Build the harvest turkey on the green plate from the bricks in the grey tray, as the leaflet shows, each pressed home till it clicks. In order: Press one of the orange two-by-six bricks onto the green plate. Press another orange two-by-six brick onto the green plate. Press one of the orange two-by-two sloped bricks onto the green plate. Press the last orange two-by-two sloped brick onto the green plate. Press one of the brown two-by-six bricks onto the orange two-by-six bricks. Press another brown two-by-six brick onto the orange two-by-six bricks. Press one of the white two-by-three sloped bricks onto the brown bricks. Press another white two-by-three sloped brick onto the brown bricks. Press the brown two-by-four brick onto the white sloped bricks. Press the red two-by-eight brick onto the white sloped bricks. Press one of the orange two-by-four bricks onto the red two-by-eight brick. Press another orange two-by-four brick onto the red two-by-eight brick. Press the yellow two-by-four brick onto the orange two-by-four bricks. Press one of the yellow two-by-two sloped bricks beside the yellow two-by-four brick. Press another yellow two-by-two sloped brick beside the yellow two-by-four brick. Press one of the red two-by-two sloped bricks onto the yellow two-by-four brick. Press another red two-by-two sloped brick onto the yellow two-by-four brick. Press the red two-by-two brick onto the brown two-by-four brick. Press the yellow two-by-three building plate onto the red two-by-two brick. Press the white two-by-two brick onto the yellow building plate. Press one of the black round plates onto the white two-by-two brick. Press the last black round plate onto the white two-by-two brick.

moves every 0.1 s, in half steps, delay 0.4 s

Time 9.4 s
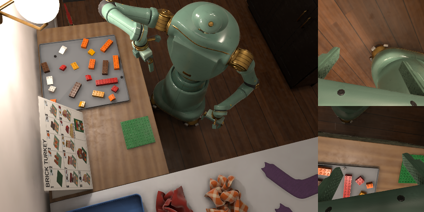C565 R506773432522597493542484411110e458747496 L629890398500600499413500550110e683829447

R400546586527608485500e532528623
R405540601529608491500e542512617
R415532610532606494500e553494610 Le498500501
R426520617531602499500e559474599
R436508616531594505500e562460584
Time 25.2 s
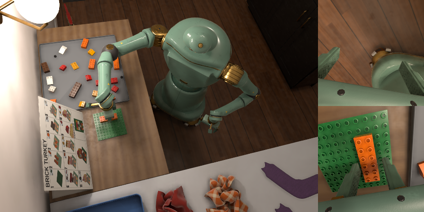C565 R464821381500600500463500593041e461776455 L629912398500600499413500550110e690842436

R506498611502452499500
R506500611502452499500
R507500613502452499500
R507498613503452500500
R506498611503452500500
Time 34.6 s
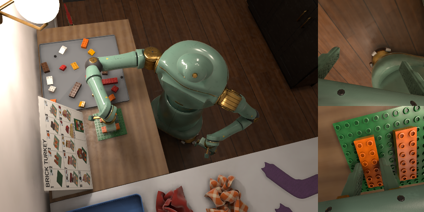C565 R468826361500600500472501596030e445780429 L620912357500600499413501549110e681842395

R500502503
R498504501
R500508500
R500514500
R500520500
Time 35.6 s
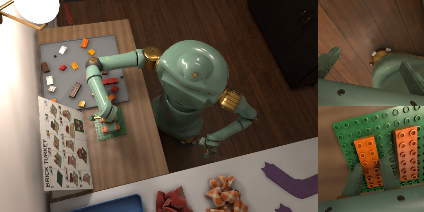C565 R469827362500600499472501596030e445780429 L620911358500600499413500549110e680842395

hold
R500514500
R498502501502500499515
R500498500502500499511
hold
hold
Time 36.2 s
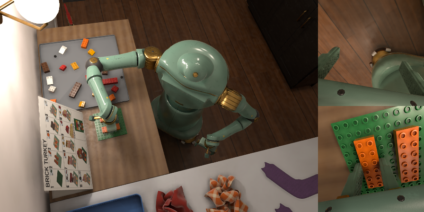C565 R469828362499600499472501596030e445781429 L620912358500600499413500549110e680842395

R500494503
R494472508500508500500
R489450520500518500500
R471456549500530500500
R452476576500542500503
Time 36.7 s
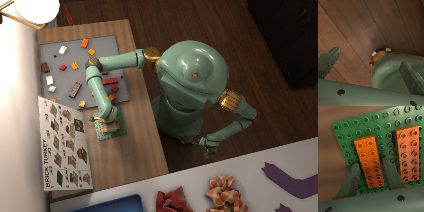C565 R469828362500600500472500596041e445781429 L620911357500600499413501549110e681842395

R444490588500548497500
R444496591502550499500
R442500589503550500500
R437500586501548502500
R428500578500548500500
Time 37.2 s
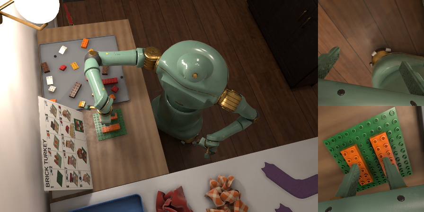C565 R460819374500600499499501600044e442778445 L620911357500600499413500549110e681842395

R417500566502550499505
R410500552503550500500
R402500537501548502500
R396500521501548502497
R393500505501550502500
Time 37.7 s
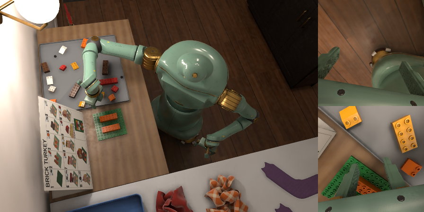C565 R442819397501600499545500590044e443782468 L620911357500600499413500549110e681842395

R393500492501550502500
R393498486501550502500e492484441
R393500484501550502500
R398502483500548503500
R416512485501540504500
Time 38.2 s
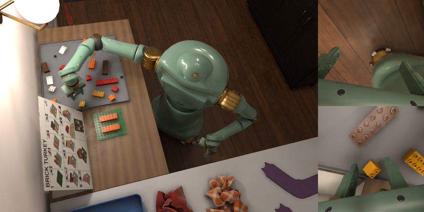C565 R415818403501600500580499559046e442782465 L620911357500600499413501549110e681842395

R438518490501530504500
R466512495500518503500
hold
hold
hold
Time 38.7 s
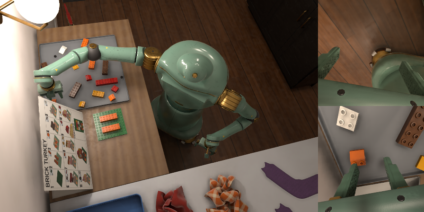C565 R389820399502600500598498521046e442778444 L620911357500600499413501549110e681842395

R495512497
R492524494
R496532495
R500532500
R500522500
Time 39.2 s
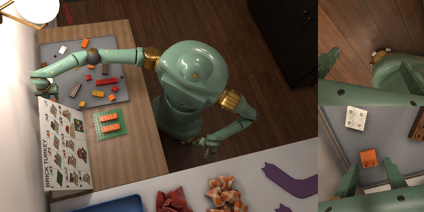C565 R386822399501600500599499516046e442779442 L620911357500600499413501549110e681842395

R500510500500500500460
R500502500500500500460
R501500502500500500465
hold
R501494502500498500500
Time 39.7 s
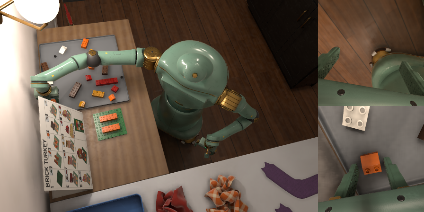C565 R385829398501600500599499516046e442782441 L620911357500600499413501549110e681842395

R504468502498490501500
R510442502498482501500
R538432504500468500500
R569440506502456499500
R588464514502452499500
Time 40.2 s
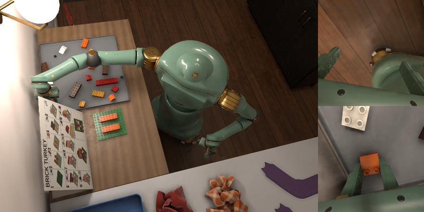C565 R386828398501600500598499517030e442781442 L620912357500600499413501549110e681842395

R601486513500452497500
R607496511500452497500
R607496505500452497500
R605494494500452497500
R602494478500450497500
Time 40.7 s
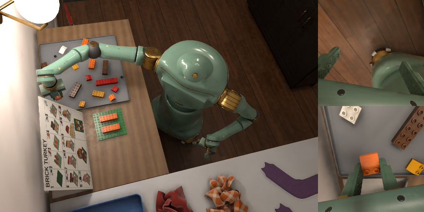C565 R401814400499600500586501551030e442778459 L620911357500600499413500549110e681842395

R595496457502450499500
R585496440502450499500
R571496423499452498500
R559496412499452498500
R551496406499450498500e504478412
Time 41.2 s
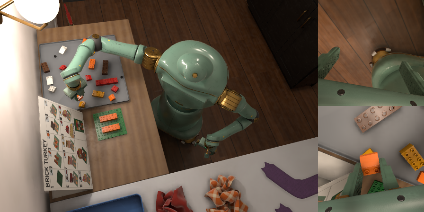C565 R430813397500600500554500584030e442779463 L620911357500600499413501549110e681842395

R544498404499450498500
R540504405497452500500
R536518410498454501500
R526536435498460501500
R515548466497468500500
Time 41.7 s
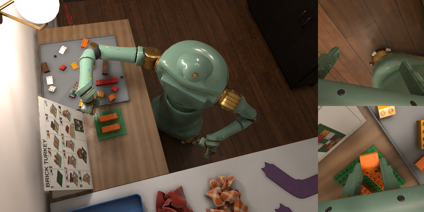C565 R446812374501600501510499600030e443774441 L620911357500600499413501549110e681842395

R507532486497482500500
R502510496
hold
hold
R498508501
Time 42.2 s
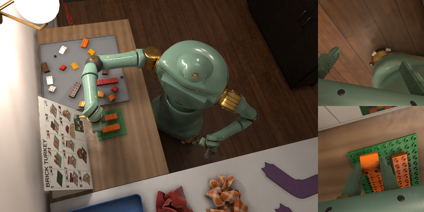C565 R453820358500600500473500596030e445776428 L620911357500600499413501549110e681842395

R500514500
R500522500
R501524502
R501522502
R501516502
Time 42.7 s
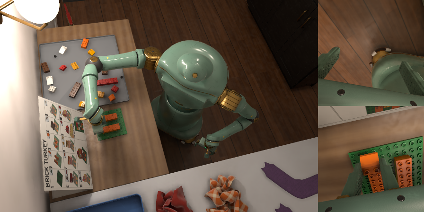C565 R453822357500600500472500596030e445777428 L620911357500600499413500549110e681842395

R503510503
R503504503
R503502500
R502502499
hold
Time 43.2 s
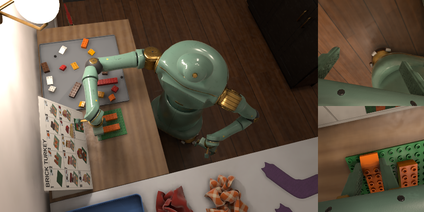C565 R454828357500600500472500596030e445780429 L620911357500600499413501549110e681842395

R500502500
R500508500
R500514500
R500520500
R500520500
hold
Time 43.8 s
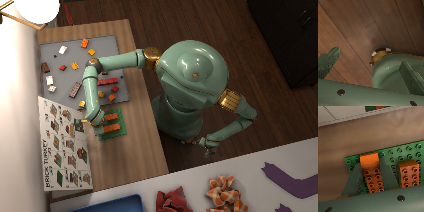C565 R454828357500600500473500596030e445781428 L620911357500600499413501549110e681842395

hold
R500510500
R501500502500500497515
R501498502499500498511
hold
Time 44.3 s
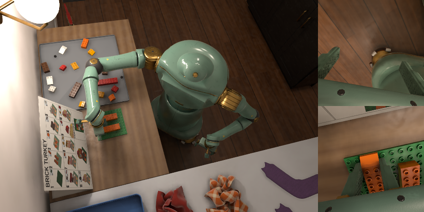C565 R454829357500600500473500596030e445781428 L620912358500600499413500549110e680842395

R500498500500500500500
R498494501
R500470506500498500500
R504446517498496501500
R513452549500494500500
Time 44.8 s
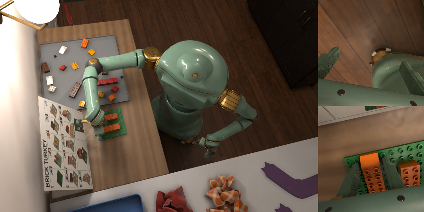C565 R454829357501600500473500596041e445781428 L620911357500600499413500549110e681842395

R521470582500490500503
R524486598500488500500
R527494601502486499496
R528498603502486499500
R526498604502488499500
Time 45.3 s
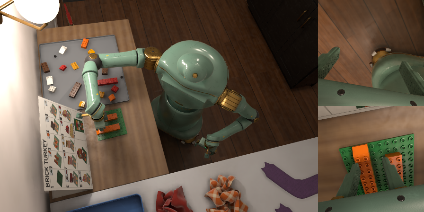C565 R456819367500600499468501595044e443777438 L620912357500600499413500549110e681842395

R526498604502488499500
R525502600503488500500
R521512582503488500500
R517518559502492499500
R509512532502496499500
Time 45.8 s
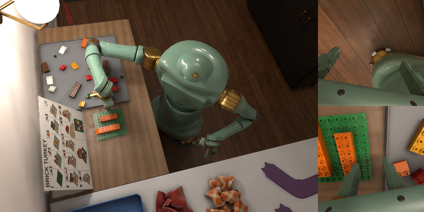C565 R463818395500600499456501590040e442779463 L620911357500600499413500549110e681842395

hold
R501500502
R501500502502500499500
R501502502
R503512503
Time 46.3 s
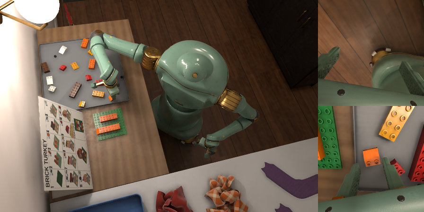C565 R467821409500600499451500587040e445782476 L620911357500600499413500549110e681842395

R504524507
R502532506
R501532502
R500522500
R500510500
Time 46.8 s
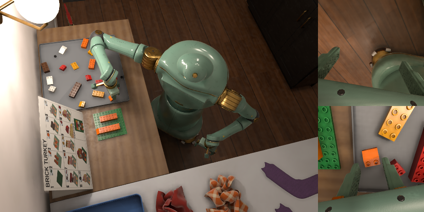C565 R467824409500600500451500587040e445783477 L620911357500600499413501549110e681842395

hold
hold
R501500502500500500460
hold
hold
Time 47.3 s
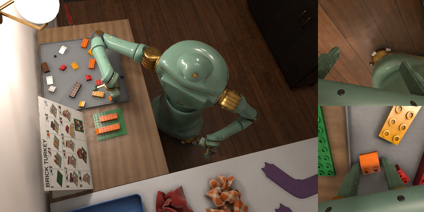C565 R467829409500600500451500587040e446784477 L620911357500600499413501549110e681842395

hold
R499494498500502500500
R496474493500504500500
R491454481500506500500
R478456453500508500500
R466470427500512500500e484476429
R460482413500516500500
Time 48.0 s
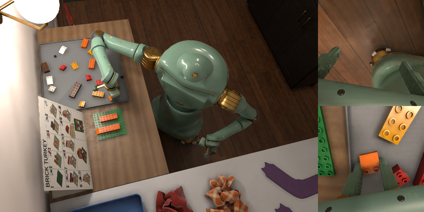C565 R467828409501600500452500588030e445784476 L620911357500600499413501549110e681842395

R457488410498516501500
R457494410498514501500
R458496415498514501500
R465506429497514503500
R477514449497510503500
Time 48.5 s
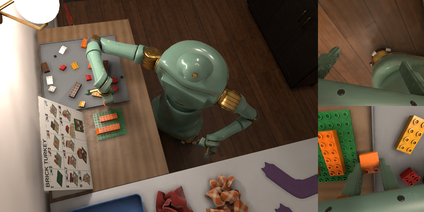C565 R459819392501600501462500592030e442779458 L620911357500600499413501549110e680842395

R488512474
hold
R498500501
hold
hold
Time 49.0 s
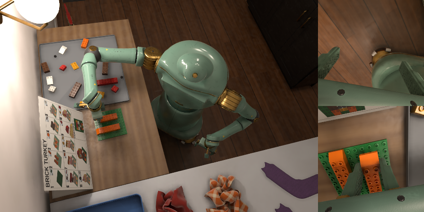C565 R450821373501600500472500596030e442778444 L620911357500600499413501549110e680842395

R500506500503502500500
R497512500
R497520500
R500526500
R503522500
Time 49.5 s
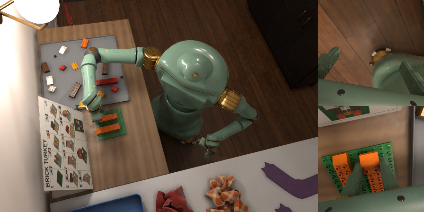C565 R450821373500600500473500596030e442778443 L620911357500600499413501549110e681842395

R501516502
R501510504
hold
R503500500
R503502497
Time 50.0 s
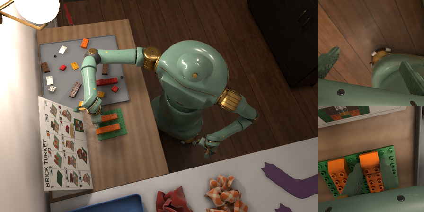C565 R450827373500600501473499596030e442781443 L620911357500600499413501549110e681842395

hold
R500502500
R500508503
R500514503
R500518503
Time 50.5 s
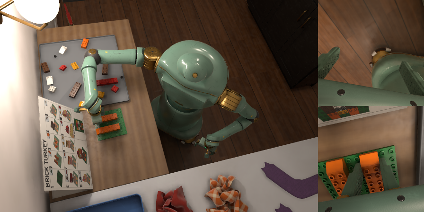C565 R450828373500600501473499596030e442781443 L620911357500600499413501549110e681842395

R500520503
hold
R500520503
hold
hold
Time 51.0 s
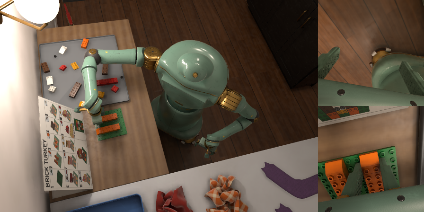C565 R450829373500600500473500596030e442782444 L620911357500600499413500549110e680842395

R500510503
R500500503502500499514
R501498502502500499511
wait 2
R498494501
R497472503498496501500
R495450510498490501500
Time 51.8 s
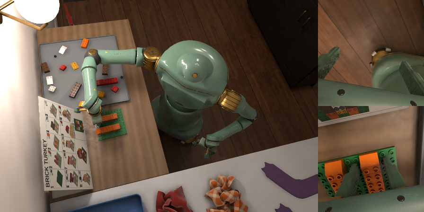C565 R450829373501600501473500596041e442782444 L620911357500600499413501549110e681842395

R485452534500480500500
R473468558500470500504
R468484570500464500500
R466494571500464500500
R462498570500466500500
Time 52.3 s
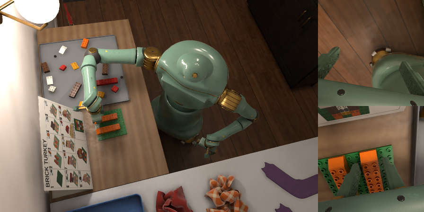C565 R449822375500600500467500594041e442778447 L620911357500600499413500549110e681842395

R458498568500466500500
R454498566502464499500
R450498562501464502500
R447498559501464502500
R445498556501464502500
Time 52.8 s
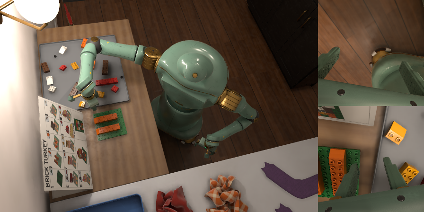C565 R439819393500600499438501579045e443779466 L620911357500600499413500549110e681842395

R442500552500464500500
R441504551500466500500
R447510543501468502500
R461516534501474502500
R479512518501486502500
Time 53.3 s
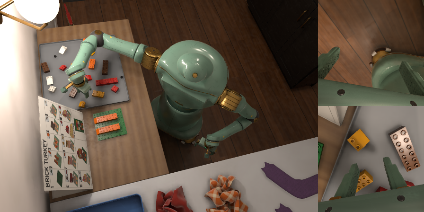C565 R425818410500600499415501553045e446782477 L620911357500600499413500549110e681842395

hold
R500500500
R500500500500500500500
hold
R500500500
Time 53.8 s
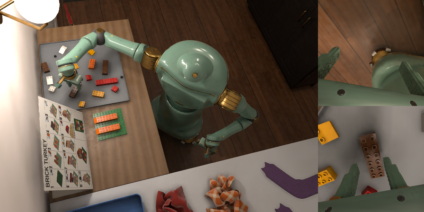C565 R414821418500600500406500533045e447784480 L620911357500600499413501549110e681842395

R498510501
R496522501
R496530501
R498532501
R501522502
